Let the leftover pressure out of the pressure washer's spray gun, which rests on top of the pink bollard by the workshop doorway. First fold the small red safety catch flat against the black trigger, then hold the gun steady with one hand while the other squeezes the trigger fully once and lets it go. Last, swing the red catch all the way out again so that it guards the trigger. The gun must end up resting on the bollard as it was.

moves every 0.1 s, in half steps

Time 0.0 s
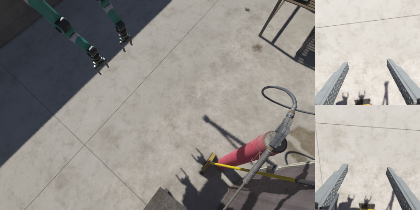C566 R358817467500600500565500576080e321712490 L406817524500600500565500576080e382705551

hold
B501500500
B504501499
B509501499
B513502498
B518503497
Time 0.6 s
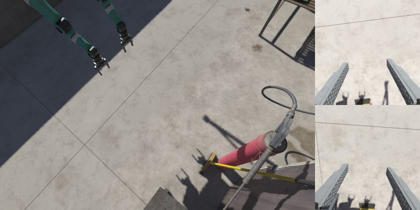C566 R360817465500600500565500576080e324712488 L408817522500600500565500576080e385705549

B522504496
B527504496
B531504496
B535505495
B538506494
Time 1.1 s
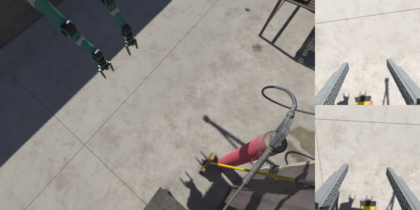C566 R371817457500600500566500575080e335712481 L420817513500600500566500575080e397705540

B542507493
B546507493
B550508492
B553508492
B557509491
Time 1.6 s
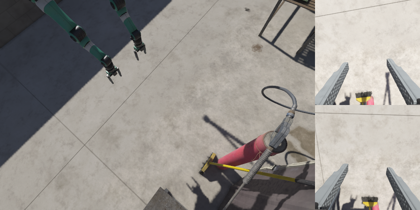C566 R389817443500600500568500573080e354712467 L440817498500600500568500573080e417705525

B560509491
B563509490
B565509490
B567510489
B570511489
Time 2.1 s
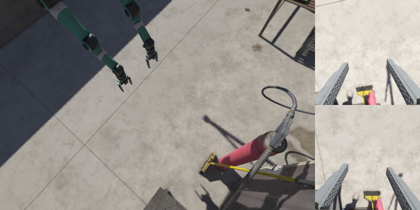C566 R413817422500600500571500571080e378712448 L465817475500600500571500571080e444705503

B572511489
B574511489
B575511489
B576511488
B577511488
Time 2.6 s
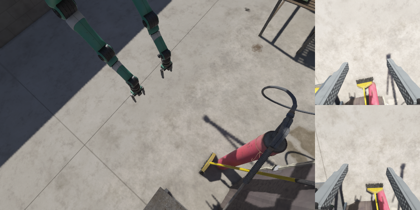C566 R440817397500600500573500568080e407712424 L495817448500600500574500568080e474705477

B578511488
B579512488
B579512487
B579512487
B579512488
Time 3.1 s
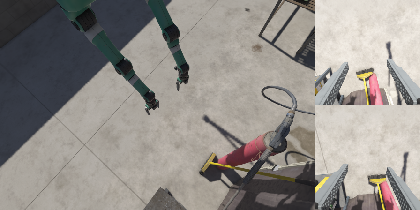C566 R468817369500600500576500564080e435712398 L524817418500600500577500564080e505705448

B579512488
B578511488
B576511488
B575511489
B574511489
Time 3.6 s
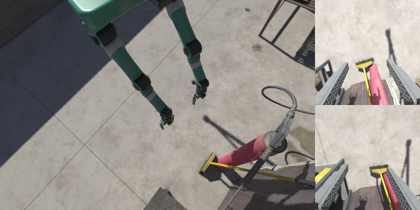C566 R491817344500600500579500561080e462712371 L550817390500600500579500561080e535705418

B572511489
B570510489
B568510489
B566510490
B563510490
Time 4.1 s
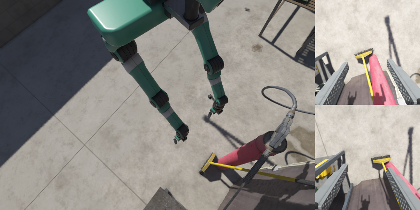C566 R516817314500600500581500558080e486712346 L576817358500600500581500558080e560705389

B560509491
B556508491
B553508492
B550508492
B547507493
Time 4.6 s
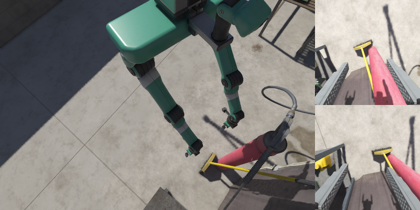C566 R533817293500600500583500555080e504712325 L595817335500600500583500555080e579705366

B543506493
B539506494
B535506494
B531505495
B527504496
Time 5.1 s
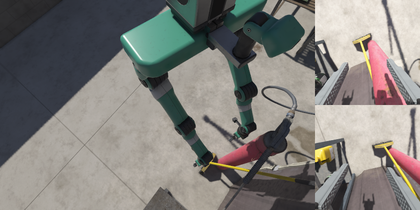C566 R544817277500600500584500554080e516712310 L607817318500600500584500554080e592705350

B523503497
B518503497
B514502498
B509501499
B505501499
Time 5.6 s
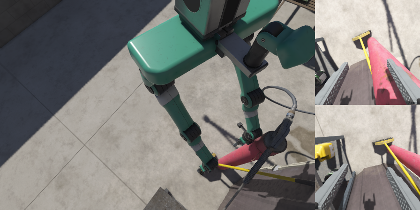C566 R549817270500600500585500553080e521712304 L612817310500600500585500553080e598705343

hold
hold
hold
R510504501495490496500 L483524488485496500500
R521506500490482493500 L468548475471492499500
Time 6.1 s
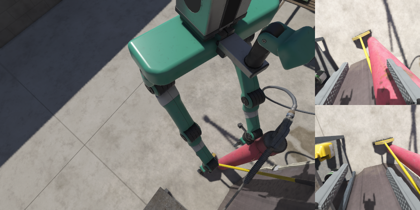C566 R550817270501600499584500554080e521713304 L612817309500600498585501553080e598706343

R524506504489478490500 L460554474465490499500e451588587
R524502504490480493500 L465540478466490500500e452584590
R523500501490482493500 L468526481468492500500
R525498502490480493500 L468520481466492500500
R526496504489478490500 L466514483462490500500
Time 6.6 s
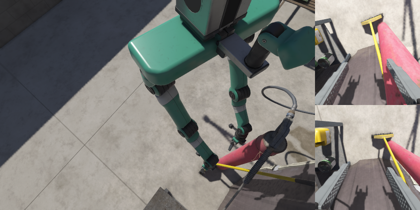C566 R555817271507599492575500566080e518718310 L604826305501597474581514557080e589721358

R530492504487474489500 L463502484458486501500
R532490504485474489500 L464490486456484500500
R526490504488478492500 L473486493466488500500
L486490498481494500500
hold
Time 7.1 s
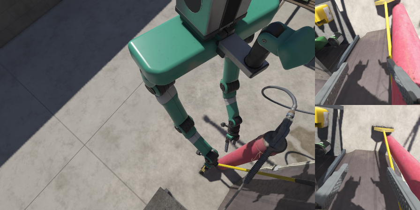C566 R561815272515598485563502578080e515722317 L598825302505587450576530558080e581728374

hold
R500500500
L500500500
R508494501495494496500 L494488498489496501500
R520488502489484494500 L487472496475490500500
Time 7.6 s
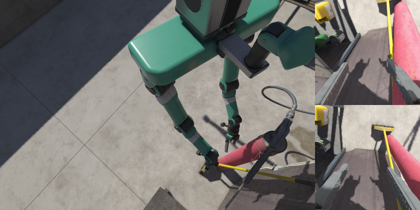C566 R562815271517597484561503579080e515722317 L598824302505585447575532558080e581728375

R529480507486476491500 L481454500464486501500
R535474507484474491500 L481440500458482501500
R535470507482474490500 L487428502457482503500
R535468507482474490500 L491420503456480505500
R535466507482474490500 L496412507456480505500
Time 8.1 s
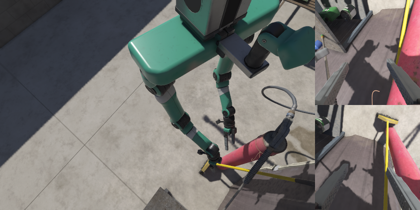C566 R568810273526594477547509588080e511726323 L595812302511567427567549555080e575731393

R535464507482474490500 L499406508456480505500
R537460508482474490500 L505400512458480505500
R537458508482474490500 L508396513458478505500
R539454508482474490500 L514394515458478505500
R539452508480474491500 L517392518460476508500
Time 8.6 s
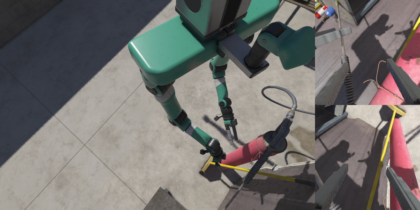C566 R577800275539587470528519594080e507728328 L596788305523541412555569546080e571730409

R541450509480474491500 L523392520460476508500
R541448511480476491500 L527392521461474510500
R541446511480476489500 L531396522461474510500
R541444511480476489500 L534400526463472511500
R541444511480476491500 L537404529463472511500
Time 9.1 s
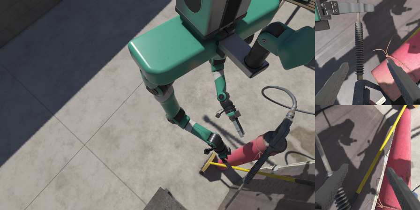C566 R585789277549580466513531594080e505729331 L602768310536520409543583535080e570727419

R542440512480476491500 L541410530464472514500
R542438514478476491500 L543416531465472516500
R542438514478476491500 L545422529467470517500
R544436514478476491500 L545432531469470517500
R544434514478478491500 L547440530469470517500
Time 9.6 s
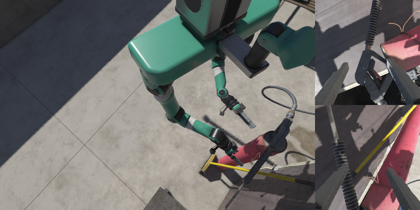C566 R594776280561571464499546589080e505729333 L611750317554503416526595520080e571725425

R545432517478478491500 L545452529470470520500
R545430517478478491500 L546460527472468520500
R545428517476478490500 L545472525476468524500
R545428517476478488500 L541480522477468524500
R546426521476480488500 L538492519479468527500
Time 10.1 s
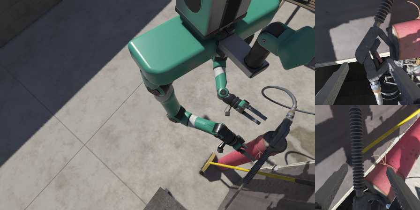C566 R605759284572558463488563577080e506729333 L622741323574498433504600503080e573725423

R546424519476480488500 L533502515481468527500
R535440515482484492500 L524506510485476520500
R518468508
hold
hold
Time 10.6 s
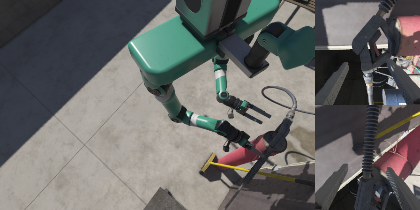C566 R611750286578552464485571569080e508728333 L626742325582502443494600494080e575727419

hold
R509512492501500503500 L516498497509492511500
R518522485502500507500 L530496493519486521500
R535530478504500514500 L540494488526480529500
R544534474506500519500 L540494486528482530500
R550536474506500521500 L540494488528482530500
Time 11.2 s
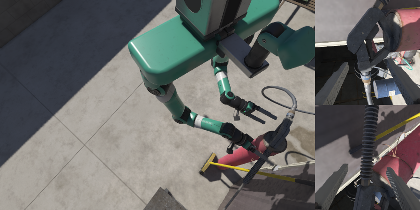C566 R616754283574557466480568571080e515726330 L631741323586521453479598506080e573729412

R547536477506498519500 L540494488528482530500
R542536482504496520500 L537496489528482530500
R537536484506496521500 L537496489530482531500
R530532486504496520500 L537494489530480531500
R522526490505498518500 L535492490527482528500
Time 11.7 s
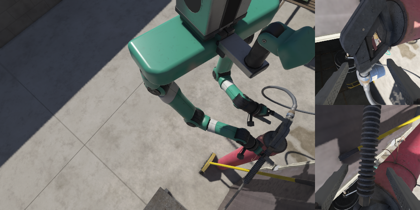C566 R625762279565569470469561573080e529717323 L640740321583549472456587521080e575731392

R511516493503498511500 L523494493519488519500
L511498499510494509500
L502500501
R500500500500500500460
R502500501500500500460
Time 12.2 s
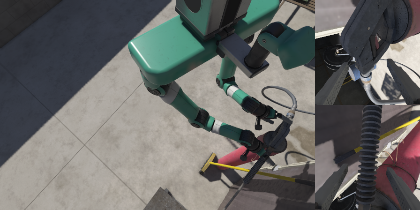C566 R626764278562573471465559573080e533714321 L643739320580557481448581526080e578730382

R500500500500500500460
R500500500500500500460
R500500500500500500460
R500500500500500500461
hold
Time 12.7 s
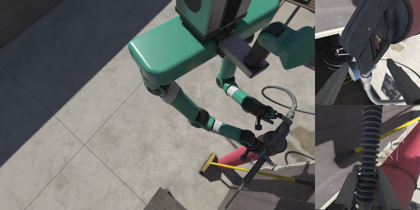C566 R626764278562573471465559573034e533714321 L643739320580557481448581526080e577730382

hold
hold
R499504502
R499508502
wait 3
L519504487501500503500
L538506474501498504500
L541506469
L530506478
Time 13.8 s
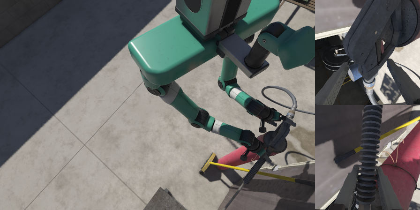C566 R626764278562573471465559573034e533714321 L647740317579559482446580526080e580729378

L517504487
L511502493
L508500494
L508500496
L506502496
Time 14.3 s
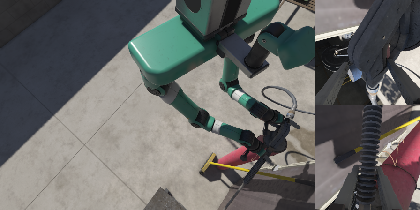C566 R626764278562573471465559573034e533714321 L651741314579559482446580525080e581728376

L506504496
L504506493
L505506491
L503506490
L502506488
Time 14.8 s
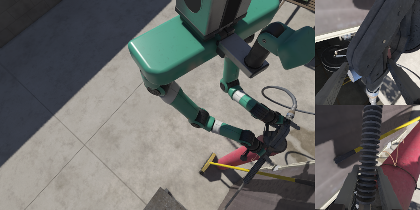C566 R626764278562573471465559573034e533714321 L651742313579559482446580526080e582728375

L499508485
L495510482
L492510480
L491510482
L491510482
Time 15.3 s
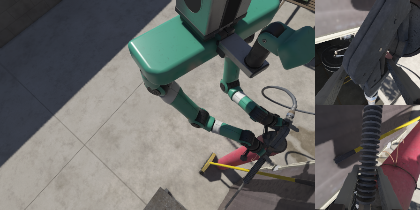C566 R626764278562573471465559573034e533714321 L651744311579559483446580526080e582728373

hold
L494504487
hold
hold
L499496497
L503490503492502499500
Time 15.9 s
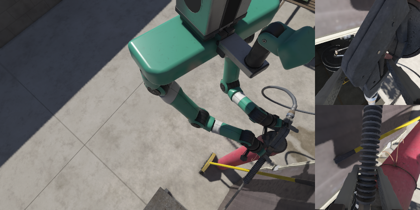C566 R626764278562573471465559573034e533714321 L650744310579559484447580527080e581728373

L502486507483508493500
L500484506476512482500
L498488508473516474500
L493490508473516472500
L493490508473518472500
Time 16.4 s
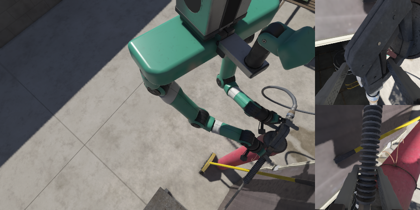C566 R626764278562573471465559573034e533714321 L650742312584545469459589519080e578730385

L493490508473518472500
L493492508474518471500
L493494508474518471500
L493494508471518472500
L493494508471518472496
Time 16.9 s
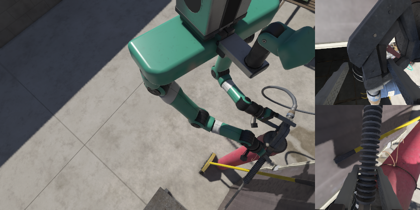C566 R626764278562573471465559573034e533714321 L649740313585518451481598503080e572731399

L493494508473518472500
L492496506475518473488
L493502502483514482500
L498502499490508491489
L500504500
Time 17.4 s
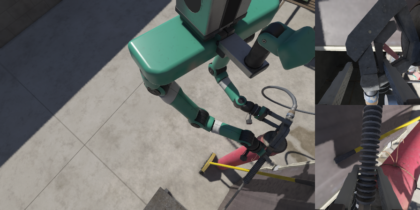C566 R626764278562573471465559573034e533714321 L648741315580497440496599489060e569730404

L500502500499498497489
L502502501503498497500
L502496501504498493490
L505494504507500492500
L505492504507500492500
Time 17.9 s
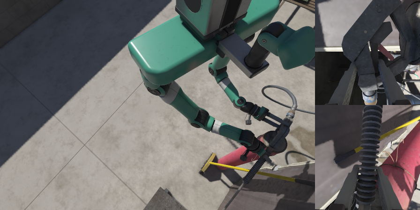C566 R626764278562573471465559573034e533714321 L648742315580496441498600492043e569730403

hold
L505494504503498497500
R500508500
L503494503501498498490
L503494503501498498490
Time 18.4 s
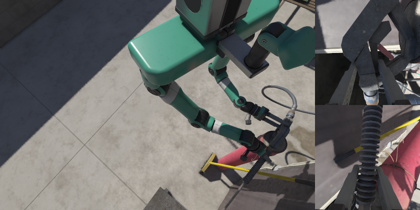C566 R626764278562573471465559573034e533714321 L648742315580497440500600494043e569730404

L503494503501498498490
hold
L503496503498500499490
L503496503500500500490
L503496503500500500490
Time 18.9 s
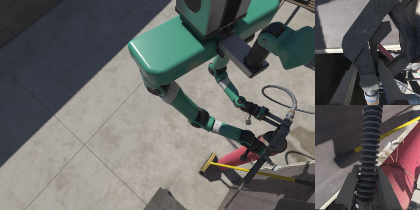C566 R626764278562573471465559573034e533714321 L648741315580496440500600495041e569730404

hold
hold
L502498501495498503500
L501500498490498505519
L499500497
L499498497492500504500
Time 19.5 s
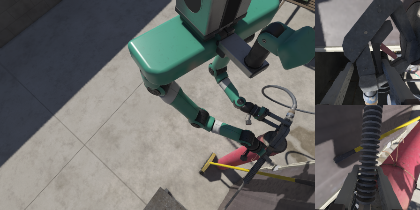C566 R626764278562573471465559573034e533714321 L648741314581496441499600491059e569730403

L500500500
L497502501
L488502511497500503500
L475502519492500506500
L462504526489500507500
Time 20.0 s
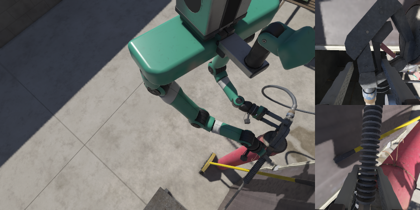C566 R626764278562573472465559573034e533714321 L645741316581496441496599488060e569730405

L459508523486502510500
L465514516479502514500
L477520505470502522460
L487524494464502526460
L495526488462502528460
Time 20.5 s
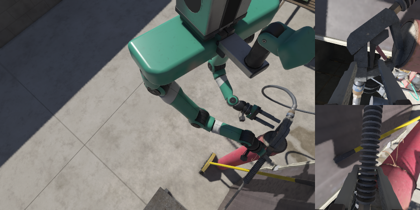C566 R626764278562573471465559573034e533714321 L639745319580496441484595472044e568729410

L498528487462502528472
L500528487462502528500
L498526487462502528500
L500526485461502529500
L500526485461502529500
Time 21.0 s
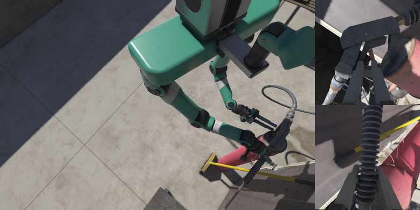C566 R626764278562573471465559573034e533714321 L639751315580496441463574444016e570730405

L500526485464502528500
L499518491475502519500
hold
L500502500
hold
hold
